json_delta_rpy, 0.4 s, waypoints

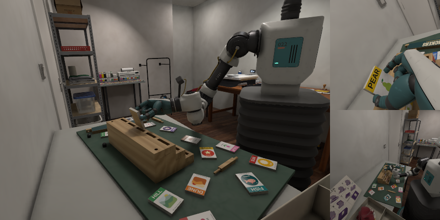R 398 -497 182, 86 -40 -31, -39 -92 9, 34, tips 15 13 124, 15 79 126, 6 45 63, -10 42 56, -22 42 51. Base. Camera 914 -110 387, -85 -44 -29, -45 89 -4

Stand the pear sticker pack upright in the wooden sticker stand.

{"arm": {"position": {"x": 3.2, "y": -1.1, "z": -9.5}, "rotation": {"roll": 0.0, "pitch": -0.1, "yaw": 0.0}, "grip": 0.20, "thumb": {"thumb_x": 0.6, "thumb_y": 15.3, "thumb_z": -2.1}, "index": {"index_x": 1.4, "index_y": -15.1, "index_z": -2.2}, "middle": {"middle_x": 0.0, "middle_y": 0.2, "middle_z": 0.7}, "ring": {"ring_x": -0.2, "ring_y": 0.3, "ring_z": -0.3}, "little": {"little_x": 0.6, "little_y": -0.7, "little_z": 0.2}}, "base": {"forward": 0.2, "left": 0.1, "turn_left": 0.0}}
